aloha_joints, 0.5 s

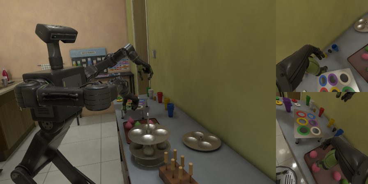R joints 90 8 -93 107 68 -54 54, 346 168 110, -17 10 -98, 55 83 -1, 50, tips 14 15 124, 24 79 125, 7 79 125, -10 40 66, -22 39 59. L joints 138 76 -112 122 80 -87 61, 422 350 269, 0 -2 -100, -95 -30 0, 32, tips 15 -23 124, 24 -70 125, 6 -70 125, -10 -40 66, -22 -39 60. Torso joints 408. Base. Camera 645 -784 479, -23 94 -25, 97 22 -7
[2.406, 1.332, -1.953, 2.124, 1.399, -1.514, 1.057, 0.33, 0.015, -0.023, 0.124, 0.024, -0.070, 0.125, 0.006, -0.070, 0.125, -0.010, -0.040, 0.066, -0.022, -0.039, 0.060, 1.565, 0.134, -1.622, 1.859, 1.189, -0.946, 0.935, 0.52, 0.014, 0.015, 0.124, 0.024, 0.079, 0.125, 0.007, 0.079, 0.125, -0.010, 0.040, 0.066, -0.022, 0.039, 0.059, 0.408, 0.000, 0.000, 0.000]

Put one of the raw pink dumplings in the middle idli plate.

[2.415, 1.348, -1.955, 2.124, 1.378, -1.545, 1.064, 0.33, 0.015, -0.023, 0.124, 0.024, -0.070, 0.125, 0.006, -0.070, 0.125, -0.010, -0.040, 0.066, -0.022, -0.039, 0.060, 1.509, 0.058, -1.674, 1.761, 1.169, -0.867, 0.864, 0.52, 0.015, 0.014, 0.124, 0.024, 0.080, 0.125, 0.007, 0.079, 0.125, -0.010, 0.040, 0.066, -0.021, 0.039, 0.059, 0.410, 0.000, 0.000, 0.000]
